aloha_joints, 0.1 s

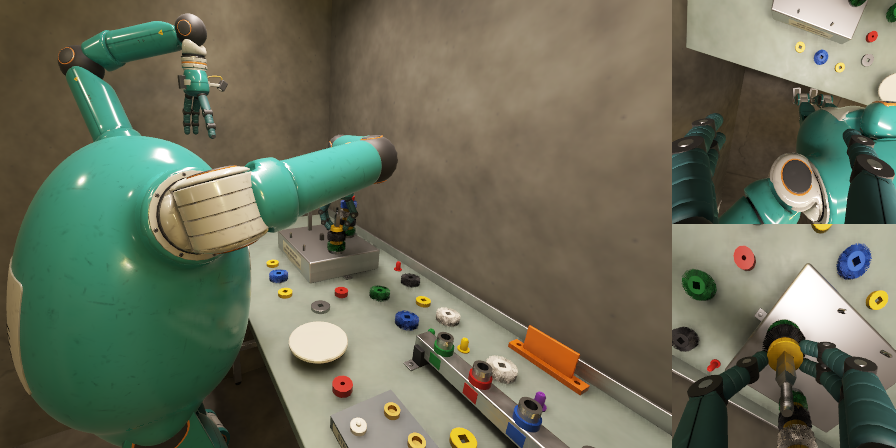R joints 106 23 -80 68 100 -87 -53, 498 48 157, 0 1 -100, -48 88 1, 31, tips 0 -25 145, 12 24 146, -12 23 146. L joints 35 137 20 119 -25 102 -45, 189 266 427, 0 0 -100, 0 -100 0, 126, tips 0 75 145, 12 -74 147, -12 -74 147. Torso joints 481. Base. Camera -141 -648 489, 64 70 -33, 75 -66 3
[0.618, 2.385, 0.353, 2.080, -0.436, 1.774, -0.784, 1.00, 0.000, 0.075, 0.145, 0.012, -0.074, 0.147, -0.012, -0.074, 0.147, 1.843, 0.405, -1.397, 1.182, 1.749, -1.516, -0.918, 0.25, 0.000, -0.025, 0.145, 0.012, 0.024, 0.146, -0.012, 0.023, 0.146, 0.481, 0.000, 0.000, 0.000]

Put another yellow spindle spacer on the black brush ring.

[0.619, 2.386, 0.354, 2.078, -0.435, 1.775, -0.784, 1.00, 0.000, 0.075, 0.145, 0.012, -0.074, 0.147, -0.012, -0.074, 0.147, 1.835, 0.403, -1.412, 1.185, 1.744, -1.496, -0.917, 0.13, 0.000, -0.016, 0.143, 0.012, 0.017, 0.144, -0.012, 0.016, 0.144, 0.481, 0.000, 0.000, 0.000]
